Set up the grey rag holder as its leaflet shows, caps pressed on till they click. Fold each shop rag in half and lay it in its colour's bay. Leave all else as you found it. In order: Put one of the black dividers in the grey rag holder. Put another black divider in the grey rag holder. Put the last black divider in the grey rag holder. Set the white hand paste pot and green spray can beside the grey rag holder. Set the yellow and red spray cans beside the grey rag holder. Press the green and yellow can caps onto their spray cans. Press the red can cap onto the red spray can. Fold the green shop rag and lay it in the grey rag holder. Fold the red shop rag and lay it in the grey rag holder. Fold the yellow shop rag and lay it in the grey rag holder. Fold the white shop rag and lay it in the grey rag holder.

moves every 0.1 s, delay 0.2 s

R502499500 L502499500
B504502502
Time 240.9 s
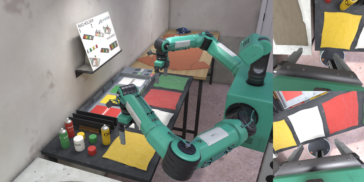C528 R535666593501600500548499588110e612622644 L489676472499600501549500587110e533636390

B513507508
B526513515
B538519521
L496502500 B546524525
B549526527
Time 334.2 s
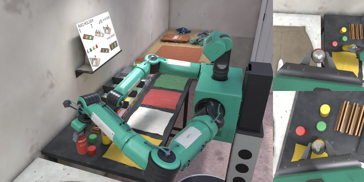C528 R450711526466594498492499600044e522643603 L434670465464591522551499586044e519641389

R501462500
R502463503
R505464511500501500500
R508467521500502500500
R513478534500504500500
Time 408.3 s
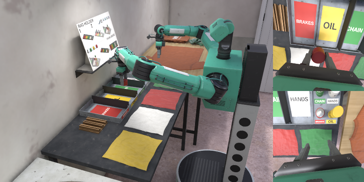C528 R542678730500600500518500598064e631637753 L475684620500600500540500592043e508622533

B500487463
B500482450
B500478439
B500475432
B500474429
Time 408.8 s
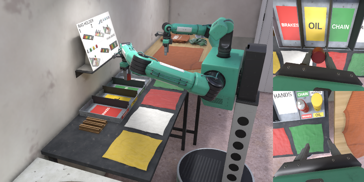C528 R562678746500600500530500595064e650637758 L482684646500600500551500586043e504622551

B499475430
B499476434
B500479442
B500483454
B500489468
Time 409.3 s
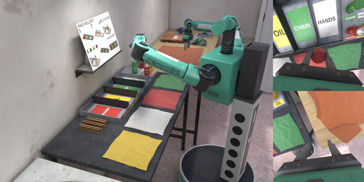C528 R610678773500600500553500585064e698637761 L508684697500600500571500570043e504622599

B500494483
hold
hold
hold
hold
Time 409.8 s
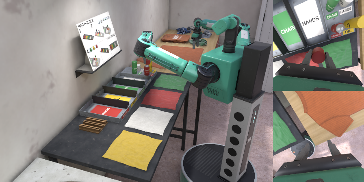C528 R626678779500600500560500580064e716637760 L517684711500600500577500564043e507622618

hold
hold
hold
L500499499
L500499504
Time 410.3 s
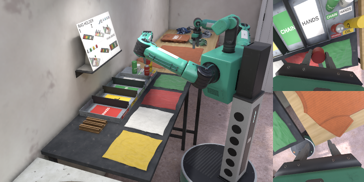C528 R626678779500600500560500580064e717637760 L518684711500600500577500564043e508622618

L501500511
L501501523
L501501533
L501501539501500500500
L501501541e524511540
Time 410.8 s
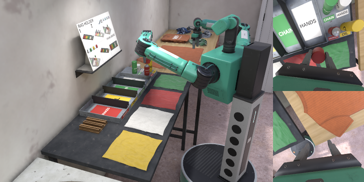C528 R626678779500600500560500580064e716637760 L517684718500600500577500564043e510623623

L500502541501500499500e528513542
L501504538e530515541
L500511527
L500516515
L499518505
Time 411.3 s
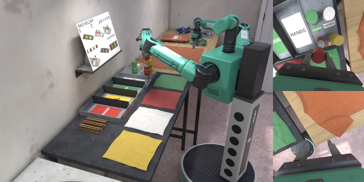C528 R626679779500600500560500580064e716637760 L517687740502600500577499564043e522629644

L499516500
L500515498
L500514498
L500512498
L500510498
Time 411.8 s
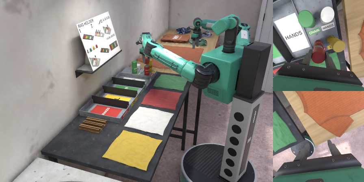C528 R626678779500600500560500580064e716637760 L517696743501600500577499564043e524636649

L500506498
hold
hold
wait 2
L501501499
L501502499
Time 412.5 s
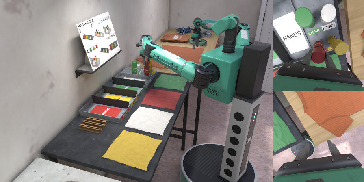C528 R626678779500600500560500580064e716637760 L517700743501600501577499564044e523638649

L501503499
L500503498
L500504498
L500504498
L500504499
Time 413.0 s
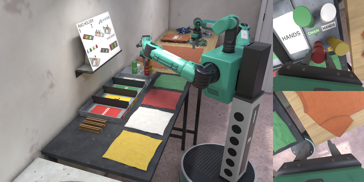C528 R626678779500600500560500580064e716637760 L517701743501600501577499564044e523639649

L500504498
L500504498e503501502
L500505498
L500507498500500500500
L500509499
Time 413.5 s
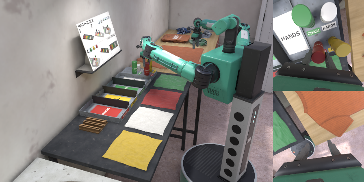C528 R626678779500600500560500580064e716637760 L517703743501600501577498564044e523639649

hold
hold
hold
L500507498
L500504498
L500502498
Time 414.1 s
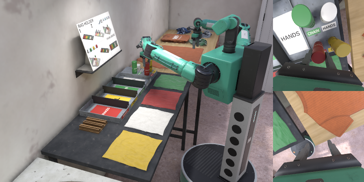C528 R626678779500600500560500580064e716637760 L517703743501600501576498564044e523639649

L500500498
L500497498
L500495498
hold
hold
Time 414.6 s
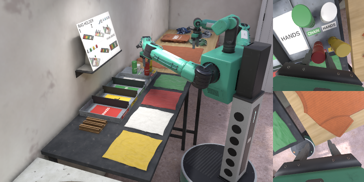C528 R626679779500600500560500580064e716637760 L517703743501600501577499564044e523639649

hold
hold
L500496499
L501493499
L501493498
hold
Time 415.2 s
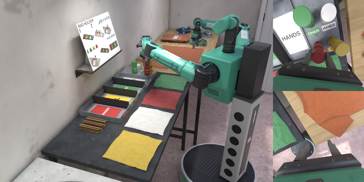C528 R626678779500600500560500580064e716637760 L517701743501600501577498564044e523638649

L500500498
L500503499
L500505499
L500505498
L500505498
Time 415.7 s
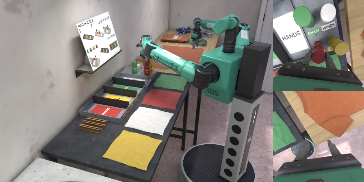C528 R626678779500600500560500580064e716637760 L517701743501600501577498564044e523638649

L500505498
L500505498
L500504498
L500506498
L500508498
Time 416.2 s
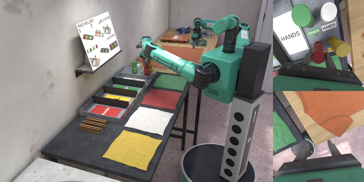C528 R626678779500600500560500580064e716637760 L517703743501600501576498564044e523639649

L500510498
L500512498
L500513498
L500514499
hold
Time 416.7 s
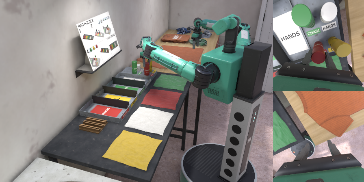C528 R626678779500600500560500580064e716637760 L517704743501600501576498564045e523640649

hold
L500509498
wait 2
L500506498
L500504498
L500502498
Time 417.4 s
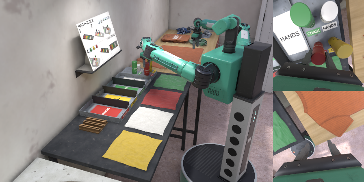C528 R626678779500600500560500580064e716637760 L517705743501600501576499565044e523641649

L501499498
L501497498
L501495498
L500494498
hold
